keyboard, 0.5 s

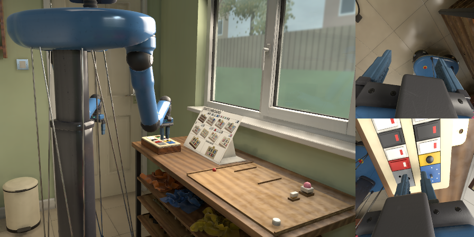R -73 458 1794, 0 100 0, 86 0 51, 26. L -544 471 1946, 0 100 0, 94 0 -34, 94. Base. Camera 548, 0 18 98, 100 -2 0

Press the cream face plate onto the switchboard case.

R> a49 w25 k1 z57
